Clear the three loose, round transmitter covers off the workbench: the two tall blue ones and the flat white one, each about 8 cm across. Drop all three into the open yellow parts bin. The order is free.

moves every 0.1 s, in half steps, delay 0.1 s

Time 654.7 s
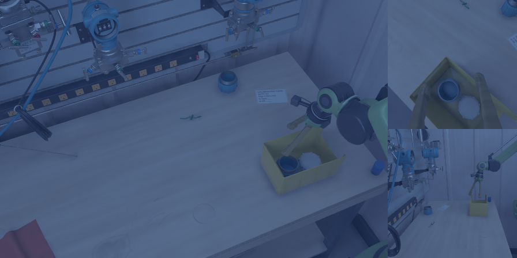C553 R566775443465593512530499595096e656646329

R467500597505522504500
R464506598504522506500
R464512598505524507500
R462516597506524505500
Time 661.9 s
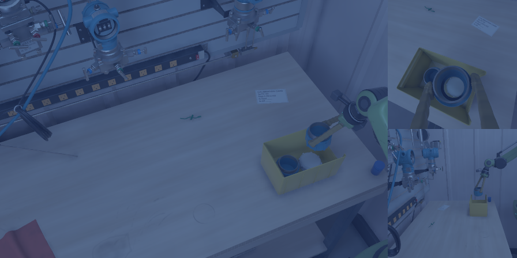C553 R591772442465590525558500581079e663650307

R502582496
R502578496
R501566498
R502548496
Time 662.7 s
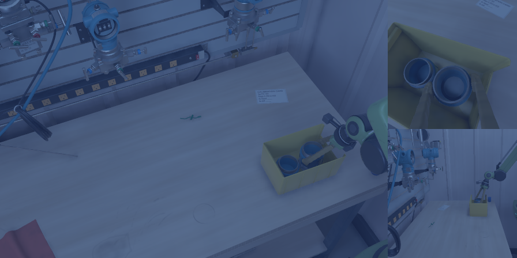C553 R591798443464590525558500581079e652645332

hold
hold
R501498498500500500510
hold
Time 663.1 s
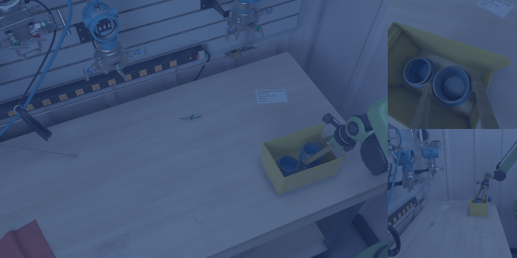C553 R591798442465590525558500581079e652645332

hold
hold
hold
hold
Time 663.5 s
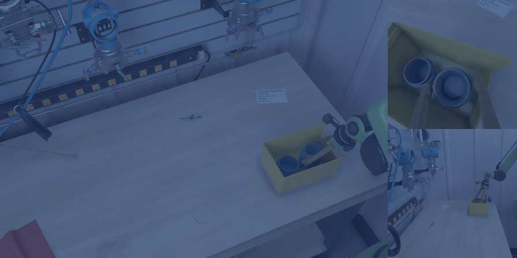C553 R591798442465590525558500581089e652645333

R501474498
R501448498
R503424495
R508412493
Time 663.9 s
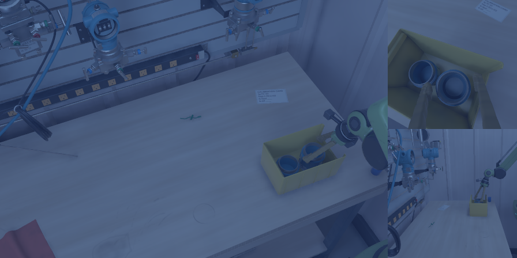C553 R591791442465590525558500581089e655646327

R520410485
R532416475502500501507
R532432475
R525448481
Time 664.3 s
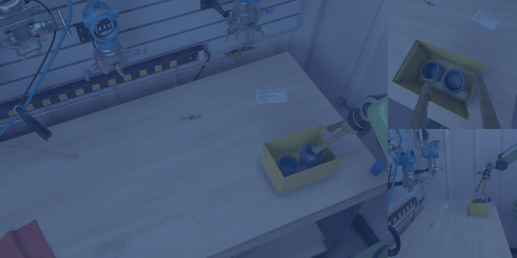C553 R596773439465590524558500581091e662650305

R514472489
hold
R501496498
hold
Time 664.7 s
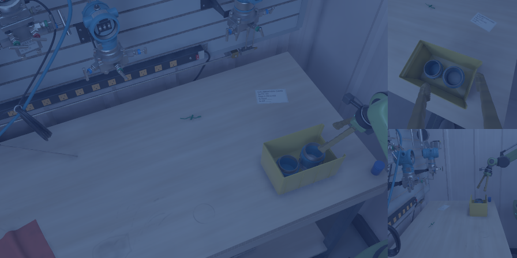C553 R598769437465590525558500581096e665654296

hold
hold
hold
hold
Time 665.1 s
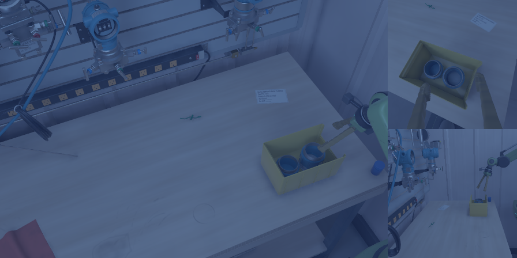C553 R598768437465590525558500581096e665654296

hold
hold
hold
hold
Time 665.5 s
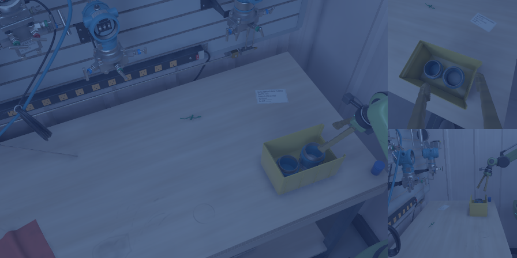C553 R598768437465590525558500581096e665654296

done
